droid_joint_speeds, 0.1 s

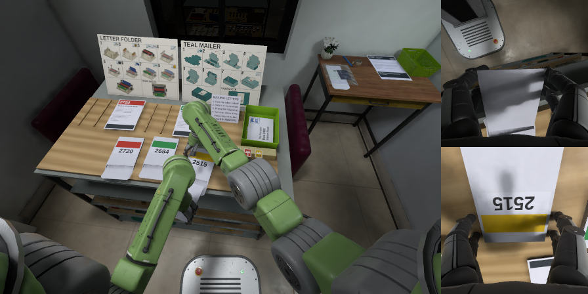R joints -30 24 50 16 36 -110 -10, 552 79 30, 0 0 -100, 25 97 0, 126, tips 18 -74 146, 18 74 146, -18 74 146, -18 -74 146. L joints -19 -58 83 78 51 -148 -34, 305 158 41, -11 19 -97, 35 93 14, 91, tips 18 55 147, 18 -52 147, -18 -52 147, -18 54 147. Torso joints 744. Base. Head 0 55. Camera 104 1 730, 57 0 -82, 0 -100 0

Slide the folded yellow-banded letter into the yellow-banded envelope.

[0.00, -0.01, 0.01, 0.00, 0.00, 0.00, 0.00, 0.04, 0.000, 0.010, 0.000, 0.000, -0.015, 0.000, 0.000, -0.015, 0.000, 0.000, 0.010, 0.000, -0.02, 0.13, -0.02, -0.15, -0.03, 0.01, 0.01, 0.40, 0.000, 0.000, 0.000, 0.000, 0.000, 0.000, 0.000, 0.000, 0.000, 0.000, 0.000, 0.000, 0.000, 0.000, 0.000, 0.00, 0.00, 0.00]
